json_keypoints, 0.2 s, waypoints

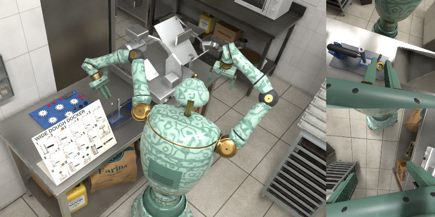R 337 -85 459, 0 0 -100, 0 100 0, 110. L 175 515 211, -15 -65 -74, -98 22 1, 17. Base. Camera -979 -215 1498, 67 22 -71, 40 -91 11
{"right": {"points": [337.4, -85.1, 578.6, 337.4, -149.6, 458.3, 337.5, -19.6, 458.8]}, "left": {"points": [193.2, 593.8, 299.9, 156.8, 519.4, 211.1, 193.1, 511.2, 210.9]}, "base": [0.0, 0.0, 0.000]}

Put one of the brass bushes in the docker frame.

{"right": {"points": [337.5, -85.4, 578.5, 337.6, -149.9, 458.2, 337.6, -19.9, 458.8]}, "left": {"points": [188.5, 577.8, 299.9, 153.9, 502.9, 211.1, 186.4, 495.6, 210.9]}}
